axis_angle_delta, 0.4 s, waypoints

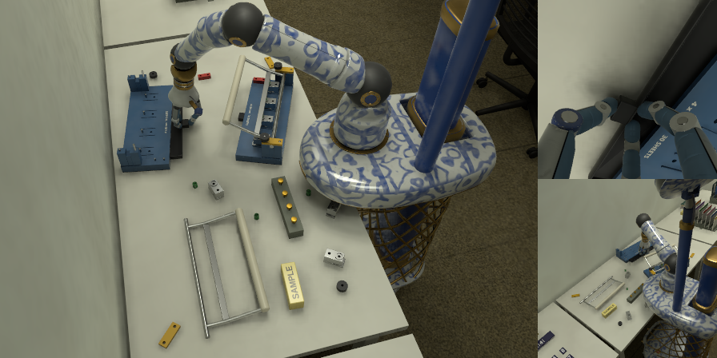R 511 -308 26, 13 -2 -99, 98 -17 13, 22, tips 0 -20 150, 13 13 149, -12 14 149. Base. Camera 532 857 1158, -15 -60 -78, -97 25 0

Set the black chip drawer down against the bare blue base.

position: 0.0 0.0 0.1; rotation: -0.16 -0.98 0.10 0.3; gripper: 3.0; thumb: 0.0 -0.9 -0.3; index: 0.7 -1.1 -0.3; middle: -1.0 -1.0 -0.2
base: 0.0 0.0 0.0
